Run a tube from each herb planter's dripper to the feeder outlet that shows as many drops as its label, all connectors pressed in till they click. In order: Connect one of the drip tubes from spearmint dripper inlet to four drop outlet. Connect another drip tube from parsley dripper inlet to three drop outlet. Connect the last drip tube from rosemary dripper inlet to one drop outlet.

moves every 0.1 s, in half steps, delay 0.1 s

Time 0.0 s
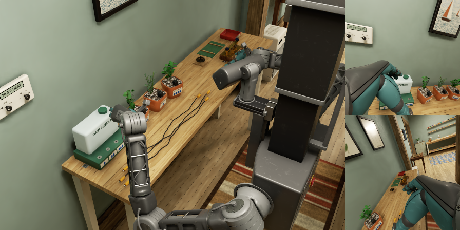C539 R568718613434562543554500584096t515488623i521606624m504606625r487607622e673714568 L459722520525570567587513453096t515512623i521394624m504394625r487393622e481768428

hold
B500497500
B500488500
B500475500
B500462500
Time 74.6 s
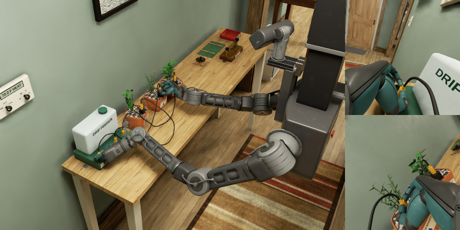C539 R479784647404527503501493600001t519535605i518559608m506545564r490542556e613786618 L413798543426557536547506588003t517466607i519442609m507454562r490456555e528782488

Rt497482502i497520500m500499504r500500507 L498504499t501506501i499492500m500500501r500501501
Ri498511500m500499505r500499505 Lt499517499i498481498m500501505r500502505
R502498501m500499504r500498503 L503500499t497516499m500501506
R503496499t500499499 L504498498t498510499i498490499m500500506r500501505
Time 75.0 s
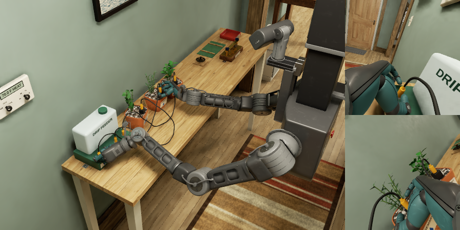C539 R478785647404527503501493600029t515517607i516578608m506544572r490541565e613786618 L413798543426557536547506588022t518478607i517427608m507455565r490458558e528782488

R507494500t501500499i500499500 L507494497t499503500m500500506r500501505
R520494499m500500501e519504515 L518492491m500501505r500501505
R537488498 L533488483m499501504
R557478497 L549480473
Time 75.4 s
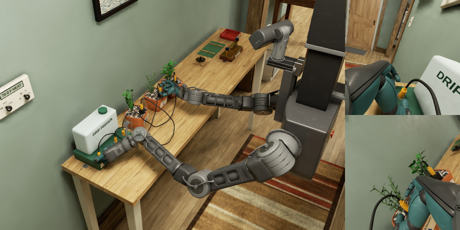C539 R482783647404527503501493600029t516517607i516578608m506543574r490540566e617787620 L416796541426557536547506588030t516484607i516422608m506456573r490459565e530785484

R568466495 L559468469m500500501
R569458490e556506528 L560458463
R567454487e552502527 L558454464
R563450484e548500525 L554450462
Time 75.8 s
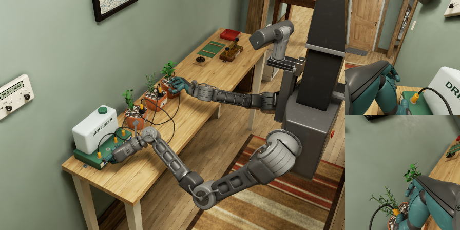C539 R494776645404528503501493600029t516517607i516578608m506543574r490540566e625789624 L427789535426557536547506588030t516484607i516422608m506456574r490459565e533791477

R562454483e543500519 L550452464
R554458483e535498516 L545458465
R544466484e530498513 L536466471
R532474488e521498509 L526476479
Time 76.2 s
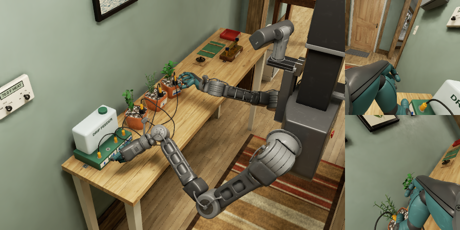C539 R506767642404528503501493600029t516517607i516578608m506543574r490540566e634789628 L437780527426557536547506588030t516484607i516422608m506456574r490459565e536794470

R522484493e513498506 L516484487
L509494494
hold
hold
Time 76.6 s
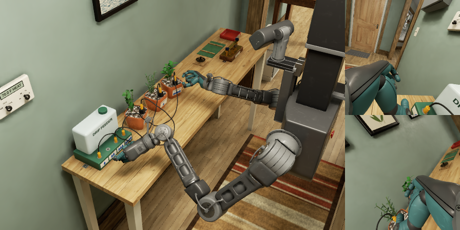C539 R510764641404528503501493600029t516517607i516578608m506543574r490540566e637789629 L440778525426557536547506588030t516484607i516422608m506456574r490459565e537795467

hold
hold
hold
hold
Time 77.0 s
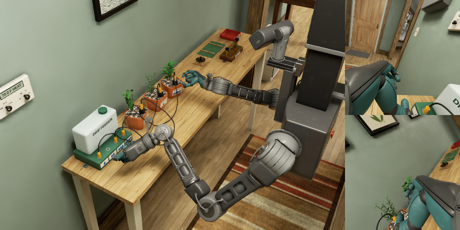C539 R510764641404527503501493600029t516517607i516578608m506543574r490540566e637789629 L440777525426557536547506588030t516484607i516422608m506456574r490459565e537795467

hold
hold
hold
hold
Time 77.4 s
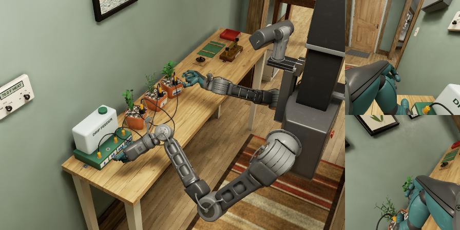C539 R510764641404527503501493600029t516517607i516578608m506543574r490540566e637789629 L440777525426557536547506588030t516484607i516422608m506456574r490459565e537795467

done
